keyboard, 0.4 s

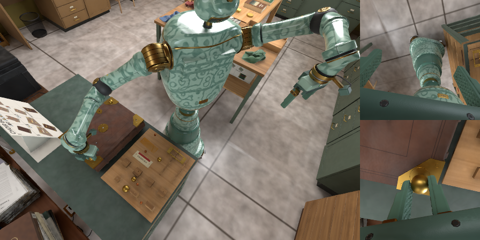R -379 890 324, 0 100 0, 99 0 -15, 25. L 502 500 443, 0 100 -1, -91 0 -42, 110. Base. Camera 1008, 7 84 54, 100 -8 0

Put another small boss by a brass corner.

R> f13 s1 x24
